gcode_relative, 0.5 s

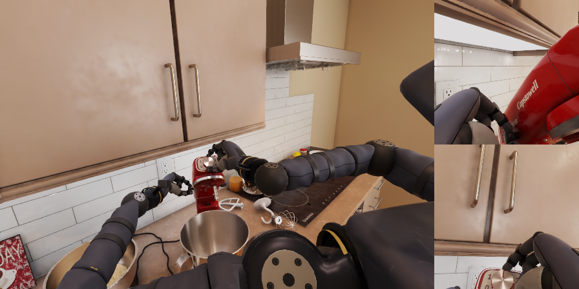R 422 358 432, 47 73 -49, 70 2 71, 16, tips 14 25 124, 15 68 125, 7 45 63, -10 43 56, -22 41 51. L 508 452 294, 52 -63 -58, -84 -22 -50, 6, tips 15 -32 124, 16 -60 125, 6 -45 63, -10 -43 56, -22 -42 51. Camera -154 283 650, 96 8 -28, 7 -100 -5

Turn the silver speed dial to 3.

T1 G91 G1 X0.0 Y0.0 Z0.0 A0.0 B0.0 C0.0 S24.0
T1 M100 (thumb) -1.8 -16.0 2.5
T1 M100 (index) -1.4 14.7 3.0
T2 G91 G1 X0.0 Y0.0 Z0.0 A0.0 B0.0 C0.0 S0.0
